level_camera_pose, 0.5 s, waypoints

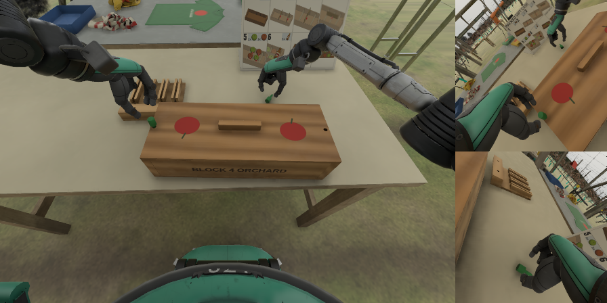R 151 406 533, 0 100 0, -83 0 55, 25, tips 15 19 124, 15 74 126, 6 44 74, -10 40 66, -22 39 60. L -196 278 310, 0 100 -1, -35 0 -94, 31, tips 15 -24 124, 24 -70 125, 7 -69 125, -10 -40 66, -21 -39 59. Base. Head 0 49. Camera 453, 0 83 55, 100 0 0
R538602383500600500417500555025t500500500i500500500m500500500r500500500l500500500 L451570327500600499465500406031t500500500i500500500m500500500r500500500l500500500 B500500500 E500500

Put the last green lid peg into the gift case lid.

R539607383500600501418500557017t499504500i500497500m500501500 L451569327500600499465500406031r500501499
